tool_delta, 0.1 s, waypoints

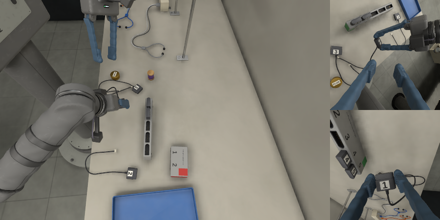R -145 581 317, 18 86 47, -97 24 -7, 39. L -174 435 416, -4 83 -55, -59 -46 -66, 38. Camera 1499, 4 89 46, 100 -4 0

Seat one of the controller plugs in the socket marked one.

R493506488507491530490 L499500500499502491500
